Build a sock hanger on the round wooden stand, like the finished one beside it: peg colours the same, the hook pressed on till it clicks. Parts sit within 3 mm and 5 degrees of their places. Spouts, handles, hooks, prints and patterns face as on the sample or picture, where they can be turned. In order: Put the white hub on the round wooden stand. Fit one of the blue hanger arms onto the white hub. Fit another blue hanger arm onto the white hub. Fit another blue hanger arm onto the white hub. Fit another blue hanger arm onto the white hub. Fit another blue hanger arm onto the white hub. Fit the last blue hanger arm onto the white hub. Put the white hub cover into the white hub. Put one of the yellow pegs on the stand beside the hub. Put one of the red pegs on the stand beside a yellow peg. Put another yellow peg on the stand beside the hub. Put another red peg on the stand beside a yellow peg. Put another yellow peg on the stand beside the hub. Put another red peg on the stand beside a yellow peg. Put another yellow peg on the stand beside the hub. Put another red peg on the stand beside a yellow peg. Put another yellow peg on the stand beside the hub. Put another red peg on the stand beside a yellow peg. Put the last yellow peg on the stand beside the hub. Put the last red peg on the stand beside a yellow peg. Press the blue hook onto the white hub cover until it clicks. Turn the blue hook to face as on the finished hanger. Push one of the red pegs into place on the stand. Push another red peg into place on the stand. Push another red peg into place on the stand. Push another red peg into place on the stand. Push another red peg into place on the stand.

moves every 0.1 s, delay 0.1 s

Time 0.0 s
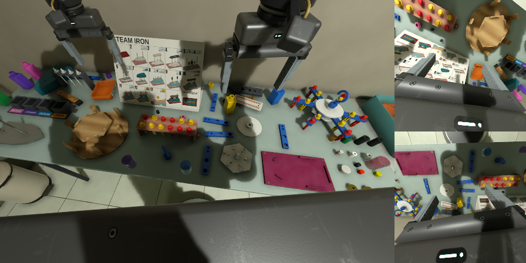C557 R529556312500600500400500494110e588470287 L423569359500600500400500494110e399493300

hold
R500497500 L500497500
R500490500e500491500 L500490500e500491500
R500481500e500482500 L500481500e500482500
R500474499e500475499 L500474499e500475500
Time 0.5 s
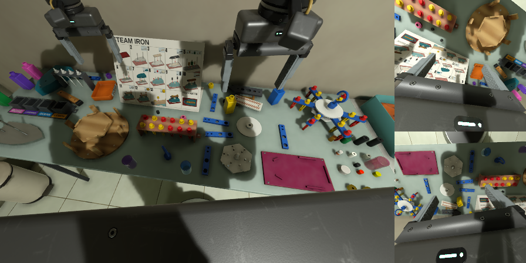C557 R528555313500600500400500494110e588472286 L423568359500600500400500493110e399494300

R500472499e500474498 L500472499e502474499
R500473499e500475498 L500473499e502474499
R500477500e500477501 L500477500e500477500
R500485500e500480504 L500485500e497481502
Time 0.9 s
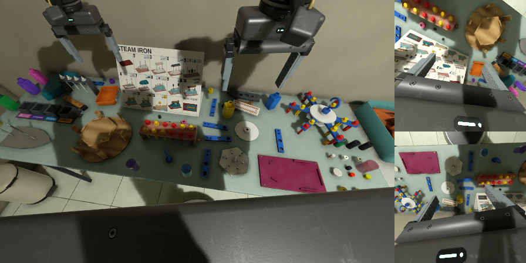C557 R528554312500600500400500493110e588470286 L423567359500600500400500493110e400492300

hold
hold
hold
hold
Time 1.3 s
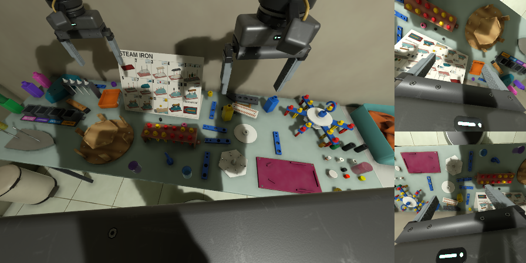C557 R529556312500600500400500493110e588471287 L423569358500600500400500494110e399493300

hold
hold
B498500492
B495500476
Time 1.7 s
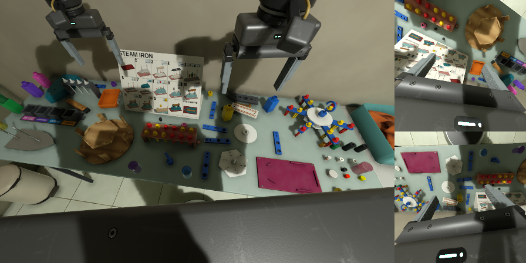C557 R528556312500600500400500493110e589471287 L423569359500600500400500493110e399493300

L502499500 B491500457
R504499498 B489501444
L505498499 B488501439
B489501443
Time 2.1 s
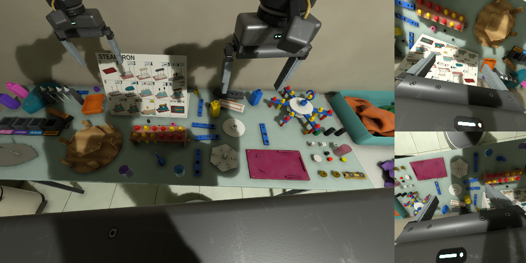C557 R529556312500600500400500494110e586471289 L423569359500600500400500494110e397493299

R499500500 B490500454
B494500471
L495501500
R497500501
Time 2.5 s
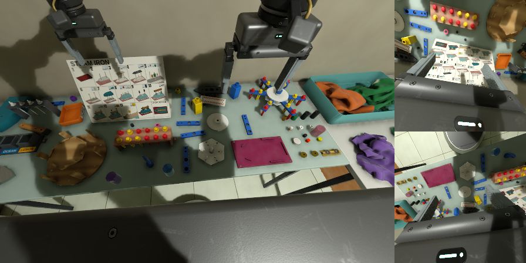C557 R529556312500600500400500493110e588471287 L423569359500600500400500493110e399493301

R498500502
L500500500
hold
hold
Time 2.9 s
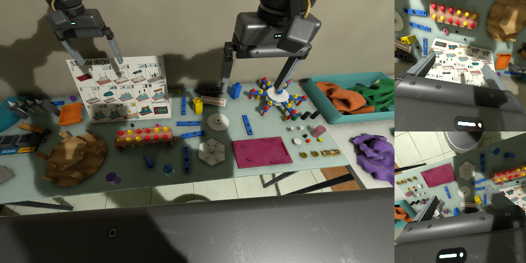C557 R528556312500600500400500493110e588470287 L423569359500600500400500494110e399493300

hold
hold
hold
hold
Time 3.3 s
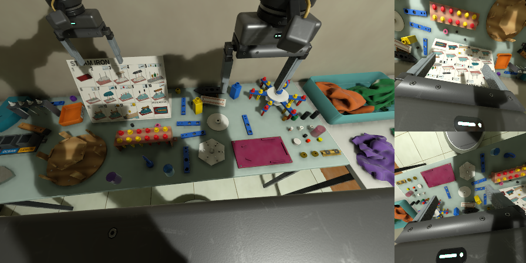C557 R529556312500600500400500493110e588470287 L423569359500600500400500494110e399493300

hold
R509499503500505500500 L508505496500504500460
R519499507500510500500 L516513493500509500460
R533498512500518500500 L529523489500515500460
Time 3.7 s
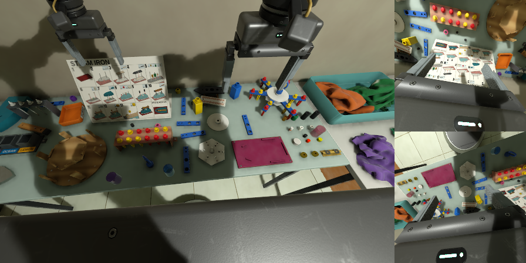C557 R532555314500600500400500499110e591471287 L426571357500600500400500498104e399493301

R546498515500524500500e536514498 L540530485500520500460
R557498517500530500500e543517496 L549536481500525500460
R563499518500533500500e543517492 L553539479500527500468
R566500517500535499500e540515486 L554541479500528500500
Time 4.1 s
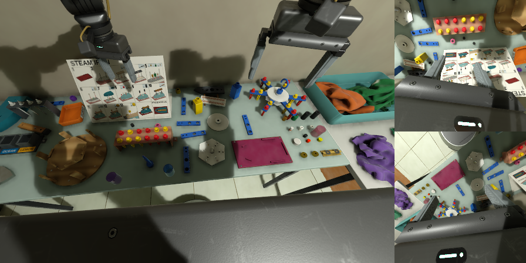C557 R551555320499600500406499535110e606477285 L442584351500600500404500528053e402497306

R566501515500535499500e537515484 L553541478500528499500
R565501514501535499500e533515484 L552540478500528499500
R564501514501534499500e528512482 L553541478500529499500
R560501513500532499500e522510485 L553542478500529500500
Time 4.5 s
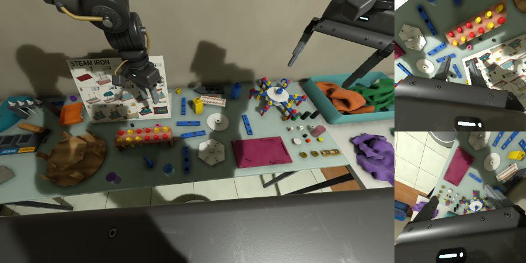C557 R578555326499600500435499576110e619482279 L465602342500600500424500565044e414504314

R553502511500527499500e517509489 L554541479500528500500
R539501509500521499500 L554541479500528500500
R526500506501514499500 L553541479500528499500e552524514
R513499503 L551540479500528499500
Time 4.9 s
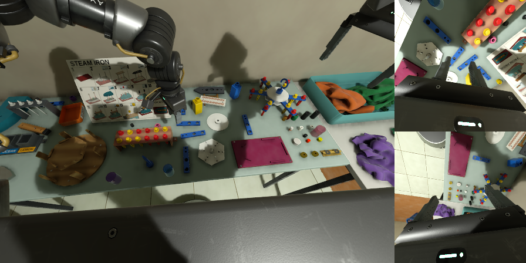C557 R591556329499600500456500590110e624486275 L483616334500600500449500586044e432513320

L551541478500528499500
L553541478500528500500
L552540479500527500500
L548538481500525500500e543543502
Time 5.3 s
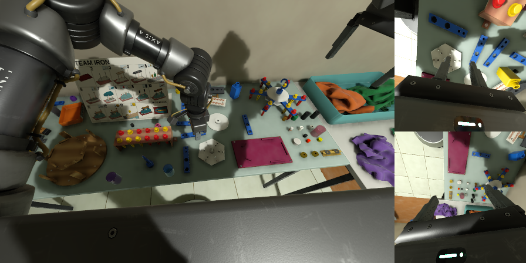C557 R593555329500600501457500590110e625486275 L505633325499600500489500599044e454524322

L541535483500522499500e535548501
L528528488500515499500e522542501
L516520494501509500500e513529500
L507511497501504500500e504518501
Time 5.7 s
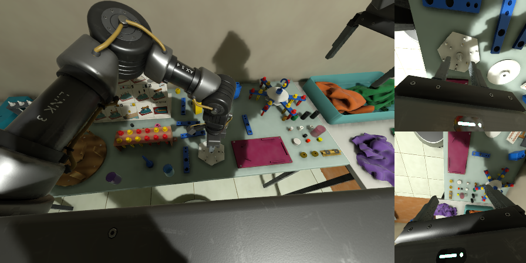C557 R593556329500600501457500590110e625486275 L515643321500600500507500600044e464540323

Le502508500
hold
hold
hold
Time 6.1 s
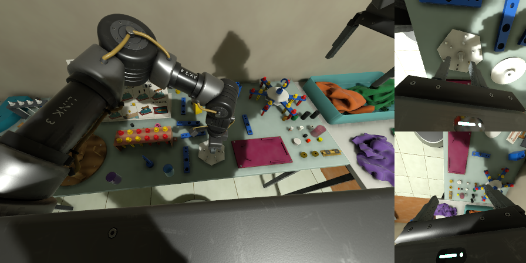C557 R593555329500600501457500590110e625486275 L516644321500600500508500600044e464542323

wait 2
L499507501
L499516502
Re501500500 L499524501e499524502
Re501500500 L500526501e497529502
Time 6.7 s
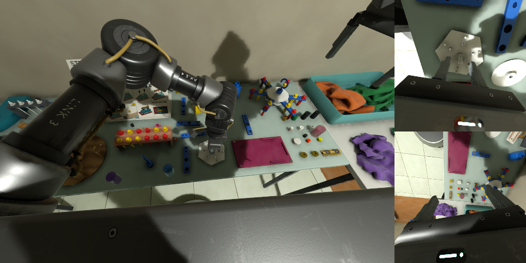C557 R593555329500600501457499590110e625486275 L516650321500600500508500600044e464546323

L500522500
L500515500
L500507500500500499500
hold
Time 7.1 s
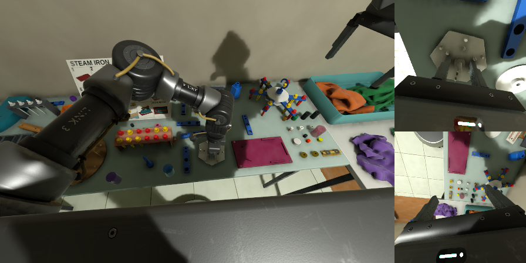C557 R593556329500600501457500590110e625486275 L516656321500600500508500600044e464553323

hold
hold
L500500500500500500471
hold
hold
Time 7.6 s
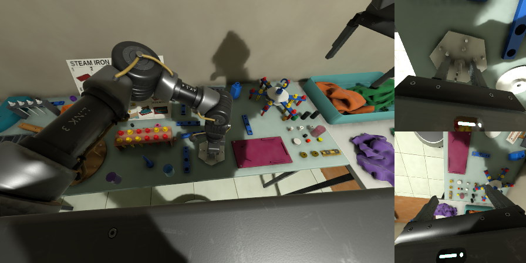C557 R593556329500600500457500590110e625486275 L516656322501600500508500600032e464553323

hold
hold
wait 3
L500490499
L498478499
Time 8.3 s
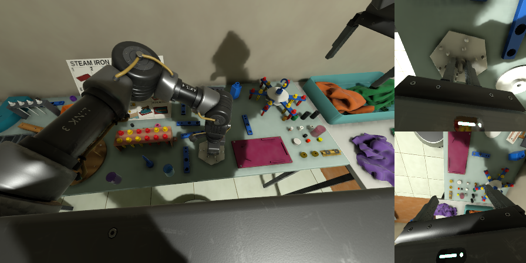C557 R593556329500600501457500590110e625486275 L516656321501600500508500600023e464553323

L492464500
L481456499500499500500
L464455498
L448460497500498501500e449465507
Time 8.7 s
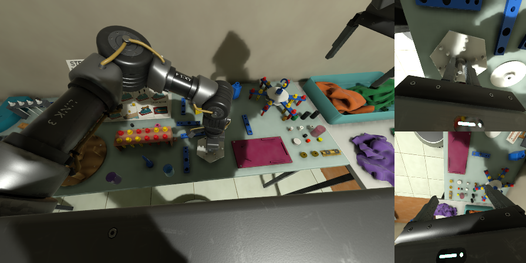C557 R593556329500600500457500590110e625486275 L511642321501600500507500600023e455542325

L437470497499498501500e441472505
L430479497499497501500e434478502
L428489496499497500500e430487499
L427495496e431492494
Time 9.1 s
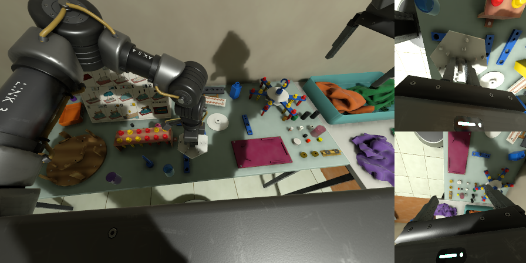C557 R593555329500600500457500590110e625486275 L488631320500600500505500600023e431533327

L427499496500498501500e429496491
L427500496500497501500e430498485
L426501496e428497479
L427501496500497500500
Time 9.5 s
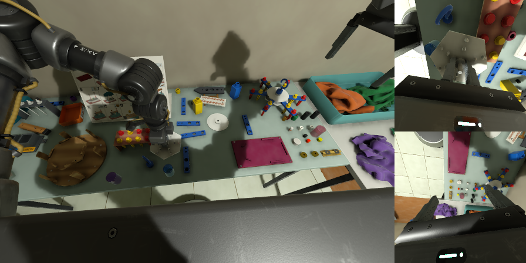C557 R593556329500600500457500590110e625486275 L460631319500600500501500600023e403532321

L428500496
L427500495500497501500
L428500496500497501500
L428500496e439502451
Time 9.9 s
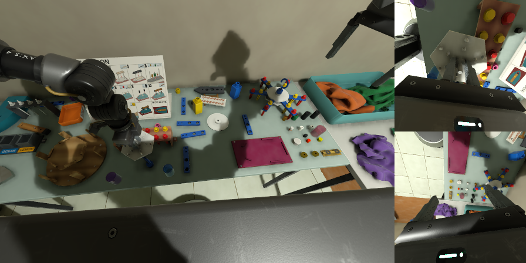C557 R593555329500600500457500590110e625486275 L432631317500600500498500600023e376533307

L429500496500498500500e445502447
L429500496500497500500e451504445
L428500496e457507444
R500500500 L428500496500497501500e463507445
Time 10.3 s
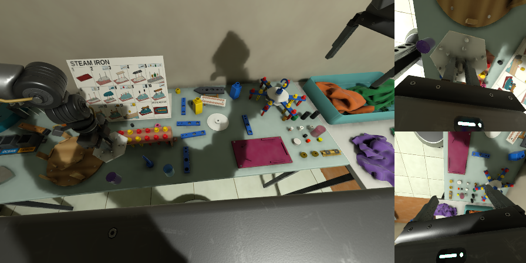C557 R593556329500600500457500590110e625486275 L405631316500600500495500600023e356534286

L428500496e470510449
L429500497500497501500e475510452
L433501496e481509459
L442504497500498501500
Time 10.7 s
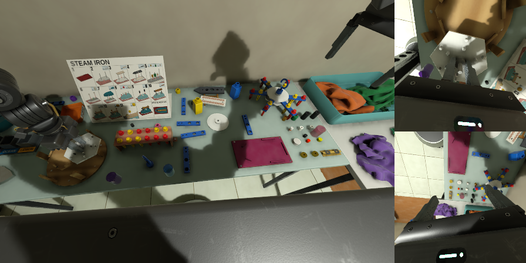C557 R593556329500600501457500590110e625486275 L377631315500600500491500600023e346538267

L458506498
L474509500500499501500
L488507501
L496504501
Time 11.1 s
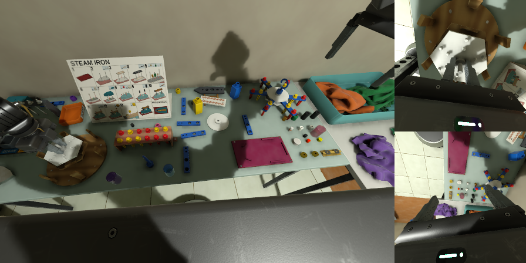C557 R593555329500600501457500590110e625486275 L362634314500600500490500599023e344541262

hold
L501500500
hold
hold
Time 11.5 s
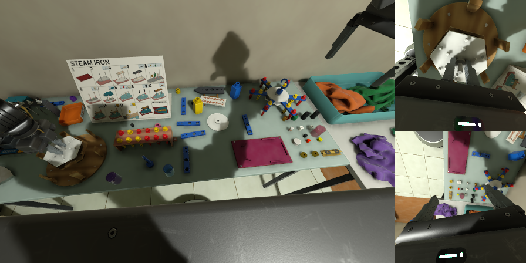C557 R593556329500600501457500590110e625486275 L362635314500600500490500599023e344541262

hold
L501503501500500499500
L502507502
L501510501
L500510500e499508500
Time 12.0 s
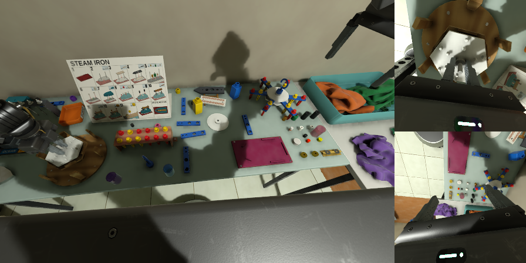C557 R593556329500600501457500590110e625486275 L362638314500600499490501599023e344542263

L500507500
hold
hold
hold
L500500499500500500521
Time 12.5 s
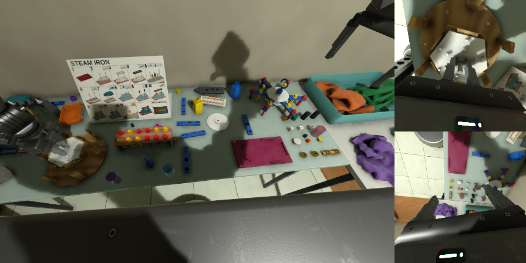C557 R593555329500600501457500590110e625486275 L362639314500600500490500599023e344544263

hold
hold
L500500500
hold
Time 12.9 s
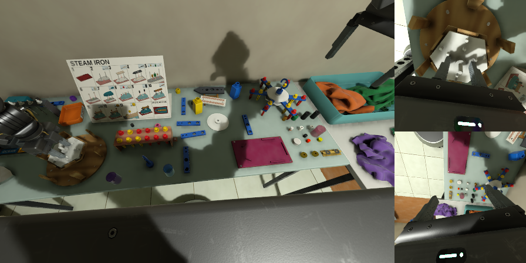C557 R593555329500600501457500590110e625486275 L362639314500600500490500599044e344544263

hold
L500489500
L501479500
L505472500501501500500
L513473500500504500500
L531480501500511500500
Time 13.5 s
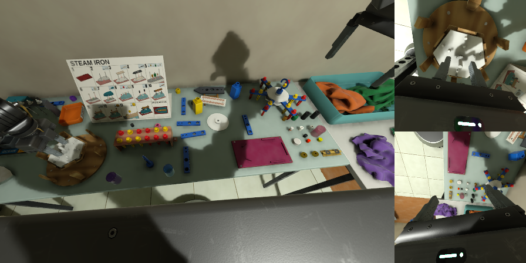C557 R593555329500600501457500590110e625486275 L363631314500600500490500600044e343541261

L549489502500518500500
L563497503500523500500e514487534
L571501503499526500500
L575503502499527500500
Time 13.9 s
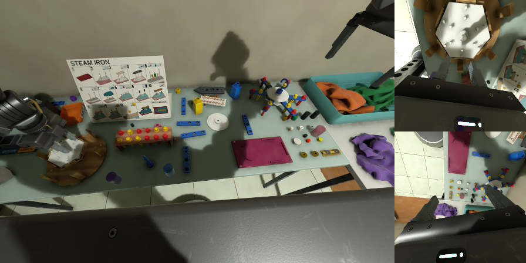C557 R593555329500600501457500590110e625486275 L385628315500600500519500598044e349537273

L576504502500528499500
L576504502500528499500e541493559
L576504502500528499500e550493561
L576505501500528500500e557495561
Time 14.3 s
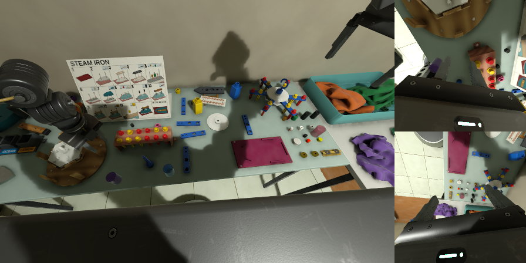C557 R593555329500600501457500590110e625486275 L414629316500600500553500585044e364534296

L575504501500527499500e562498555
L576505499500527499500
L575505497500527499500
L575507495500527500500
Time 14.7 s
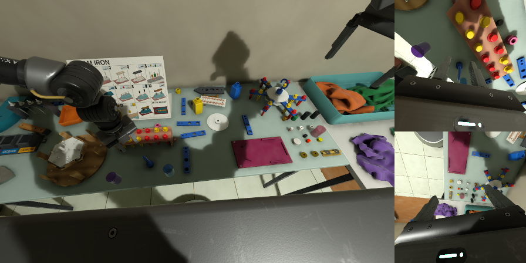C557 R593556329500600500457500590110e625486275 L439631316500600500577500564044e389534316

L574509495500527500500e578507533
L573514494500527499500e577511526
L570520494500526499500
L563527495500523499500
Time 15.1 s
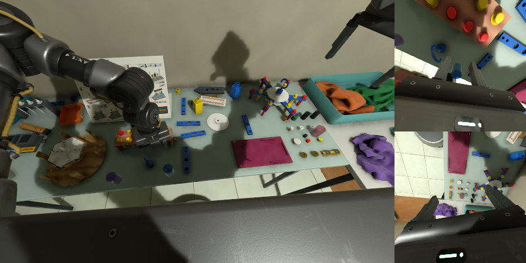C557 R593556329500600500457500590110e625486275 L467635314500600499595500533044e419538326

L553531495500519500500
L535529497500513500500
L518523498501507499500
L506513500
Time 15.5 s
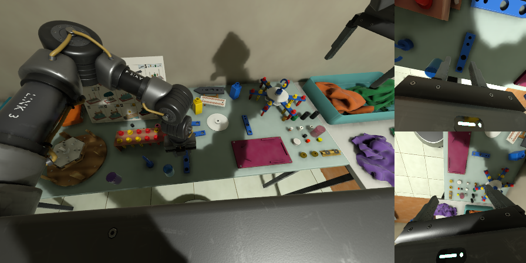C557 R593556329500600500457500590110e625486275 L486647312499600499600501510044e436549328

hold
L499501501500500500500
L500500500
L500500500
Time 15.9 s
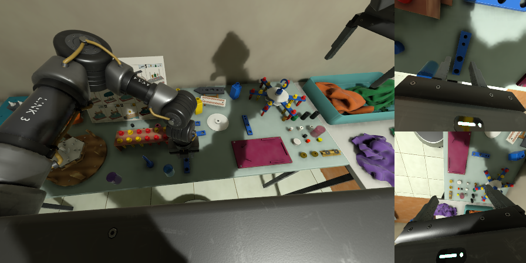C557 R593556329500600501457500590110e625486275 L487649312500600500600500509044e436550328

hold
hold
hold
hold
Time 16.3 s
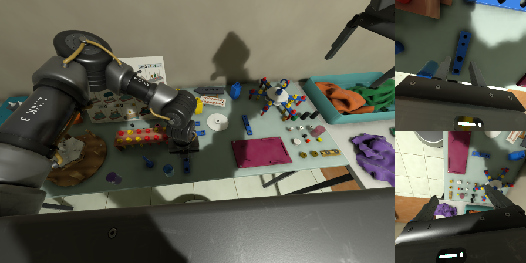C557 R593556329500600501457500590110e625486275 L487649312500600500600500509044e436550328

L500506500
L499512500
L499518500
L499519500
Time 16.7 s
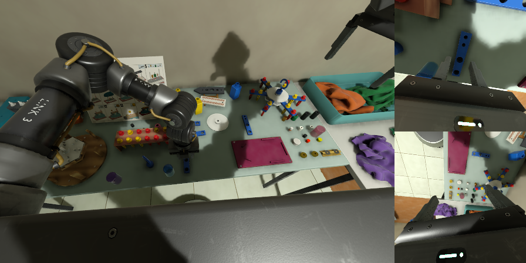C557 R593556329500600501457500590110e625486275 L486652312500600500600500509044e436553328

L500517500
L500512500
hold
hold
